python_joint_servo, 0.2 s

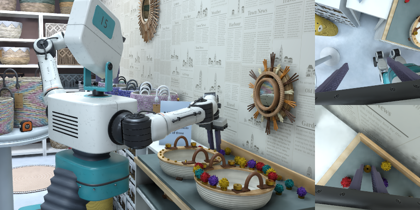R joints 96 5 -94 39 -90 79 -151, 685 -88 835, 26 3 -97, 10 -99 -1, 24. L joints -3 143 36 88 -33 110 -151, 327 296 1156, 0 0 -100, 0 -100 0, 128. Torso joints 216. Base. Camera -646 -1027 1274, 70 70 -14, 71 -70 2
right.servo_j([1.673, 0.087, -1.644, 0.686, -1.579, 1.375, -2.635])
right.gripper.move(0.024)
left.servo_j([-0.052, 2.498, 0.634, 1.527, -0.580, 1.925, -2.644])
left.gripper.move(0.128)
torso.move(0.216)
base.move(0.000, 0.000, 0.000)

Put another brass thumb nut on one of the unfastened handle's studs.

right.servo_j([1.673, 0.087, -1.644, 0.685, -1.578, 1.375, -2.636])
right.gripper.move(0.000)
